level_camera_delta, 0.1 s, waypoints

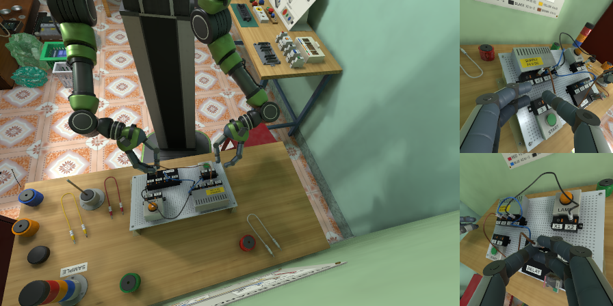R -163 666 322, 64 53 -55, -75 27 -61, 0, tips 0 -6 145, 12 10 146, -12 0 143. L 65 664 356, -36 50 -79, -93 -21 29, 15, tips 0 17 145, 12 -15 146, -12 -16 147. Base. Camera 801, 12 86 51, 99 -13 0

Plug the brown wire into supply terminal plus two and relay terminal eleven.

R500500500t500515492i500483492m500494496 L499501499501500499499t500500500i500500499m500501499 B500500500
